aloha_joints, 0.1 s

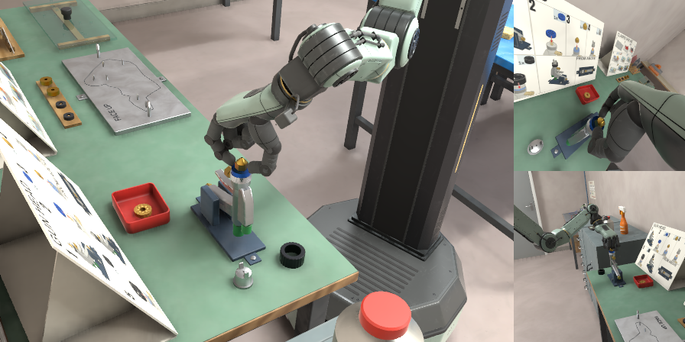R joints -12 34 79 -39 -110 79, 690 7 168, 0 1 -100, 15 -99 -1, 14, tips 22 32 129, 23 76 131, 8 54 76, -13 51 68. Torso joints 684. Base. Camera 1302 503 747, -64 -48 -60, -63 77 5
[-0.213, 0.587, 1.382, -0.689, -1.926, 1.375, 0.12, 0.022, 0.032, 0.129, 0.023, 0.076, 0.131, 0.008, 0.054, 0.076, -0.013, 0.051, 0.068, 0.684, 0.000, 0.000, 0.000]

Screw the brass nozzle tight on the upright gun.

[-0.194, 0.497, 1.537, -0.634, -1.794, 1.089, 0.15, 0.022, 0.032, 0.129, 0.023, 0.080, 0.130, 0.008, 0.054, 0.084, -0.013, 0.048, 0.076, 0.684, 0.000, 0.000, 0.000]
